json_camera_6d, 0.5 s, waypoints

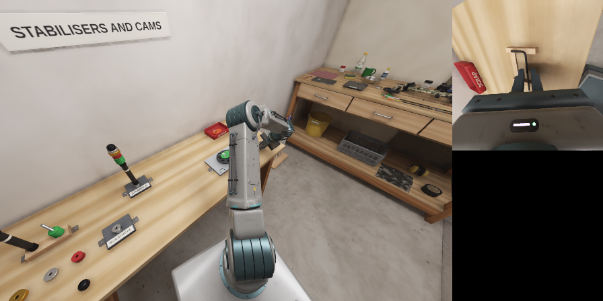R 217 -26 943, -35 38 85, 58 80 -12, 13. Base. Camera 644, 0 -73 -68
{"arm": {"position": [0.217, -0.026, 0.943], "rotation": [0.732, -0.455, 0.506, 0.582, 0.805, -0.117], "gripper": 0.013}, "base": [0.000, 0.000, 0.000]}

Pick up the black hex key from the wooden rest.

{"arm": {"position": [0.217, -0.026, 0.943], "rotation": [0.732, -0.456, 0.506, 0.582, 0.805, -0.117], "gripper": 0.000}, "base": [0.000, 0.000, 0.000]}
